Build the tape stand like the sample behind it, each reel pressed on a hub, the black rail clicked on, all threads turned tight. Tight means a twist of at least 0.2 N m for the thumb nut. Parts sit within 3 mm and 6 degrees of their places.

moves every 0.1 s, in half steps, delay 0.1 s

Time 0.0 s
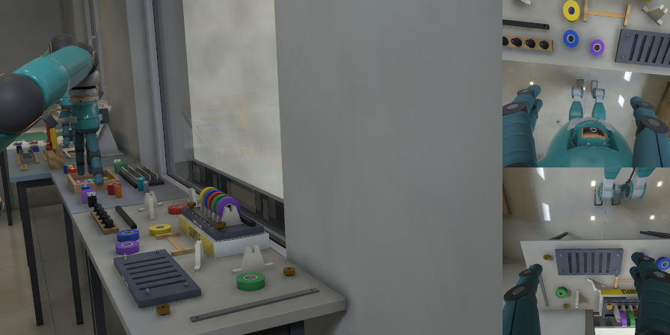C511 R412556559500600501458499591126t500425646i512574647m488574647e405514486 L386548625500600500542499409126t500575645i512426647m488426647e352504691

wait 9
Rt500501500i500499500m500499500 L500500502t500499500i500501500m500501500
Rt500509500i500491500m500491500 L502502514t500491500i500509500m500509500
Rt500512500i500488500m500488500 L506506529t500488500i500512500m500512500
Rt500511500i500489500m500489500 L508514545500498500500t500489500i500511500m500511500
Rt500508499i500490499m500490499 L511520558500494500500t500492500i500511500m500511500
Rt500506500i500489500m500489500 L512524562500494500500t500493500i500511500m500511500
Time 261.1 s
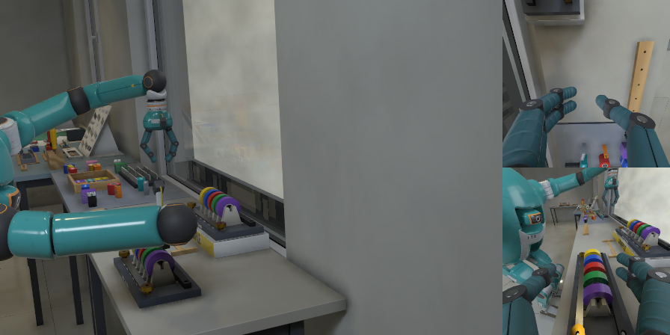C511 R441578550463524590593500538089t500446646i512552647m488553647e388566492 L426574709500600500405500469027t500523645i512478647m488478647e358529738

R494480499
hold
hold
hold
hold
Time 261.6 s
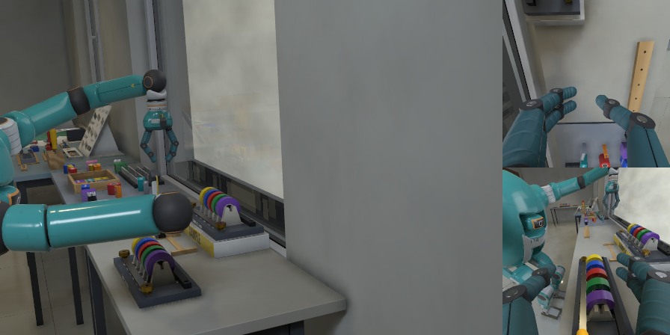C511 R441577550463523590593500538089t500446646i512552647m488553647e388565491 L426574709500600500405500469027t500523645i512478647m488478647e358529738

hold
hold
hold
hold
hold
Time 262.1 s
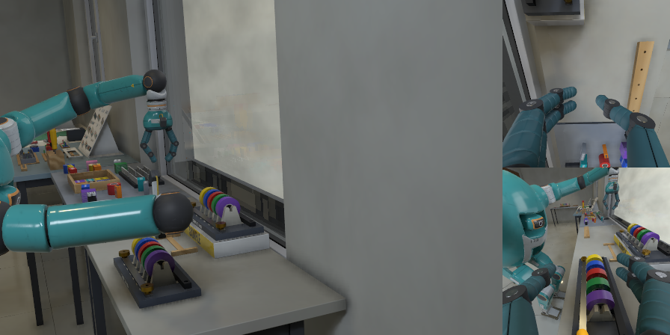C511 R441577550463523590592500538089t500446646i512552647m488553647e388565491 L426574709500600500405500469027t500523645i512478647m488478647e358529738

done
